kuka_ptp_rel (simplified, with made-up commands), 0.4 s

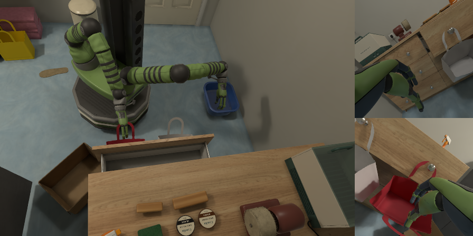R joints -82 59 -11 102 58 -27 -36, 333 433 527, 28 27 -92, 65 65 39, 46, tips 15 10 146, 23 71 144, 6 72 144. L joints 94 29 -58 90 -85 -98 56, -180 802 621, 24 24 -94, -66 -67 -34, 45, tips 15 -11 146, 23 -71 144, 6 -72 144. Torso joints 38. Camera 718 833 1783, -47 -14 -87, -56 81 17

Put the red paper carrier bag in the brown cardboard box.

R: PTP_REL {A1 3.54, A2 7.93, A3 2.16, A4 -4.34, A5 -6.64, A6 -3.13, A7 5.29}
R: GRIP(45.8)
L: GRIP(45.2)
